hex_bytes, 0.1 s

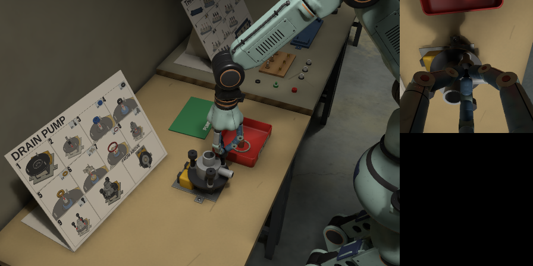R 70 846 923, 0 100 0, 50 0 -87, 8, tips 0 -11 146, 10 6 147, -11 6 147. Base. Camera 976, 0 65 76, 100 -1 0

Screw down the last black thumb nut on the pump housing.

80180180F7FD8035BEF1E800800800800800800800800800800800800
